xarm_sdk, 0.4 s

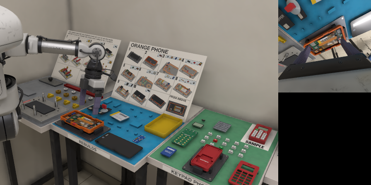R 635 77 82, -22 3 -98, -27 -96 3, 101. Base. Camera -25 -634 550, 75 53 -39, 59 -81 3
arm.set_servo_cartesian([635.4, 77.1, 81.8, 178.0, 12.4, -16.3])
arm.set_gripper_position(784)
base.move(0.0, 0.0, 0.0)

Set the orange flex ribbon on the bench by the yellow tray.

arm.set_servo_cartesian([613.3, 71.7, 66.2, 179.0, 14.8, -2.0])
